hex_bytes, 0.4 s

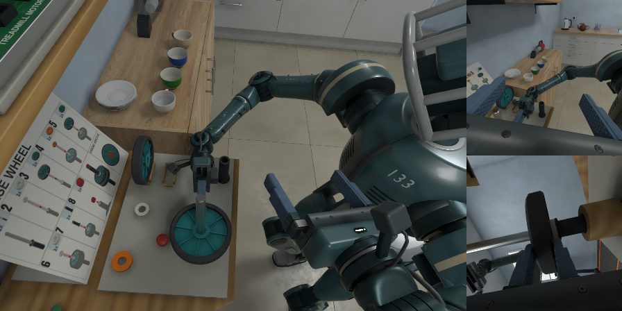R -34 684 335, 6 -1 -100, -1 100 -1, 28. L 135 359 222, -30 22 93, 94 23 25, 110. Base. Camera 1625, 6 80 59, 100 -7 0

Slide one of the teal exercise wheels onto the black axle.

8038037F77F27EF8119F2800800800800800800000800800800
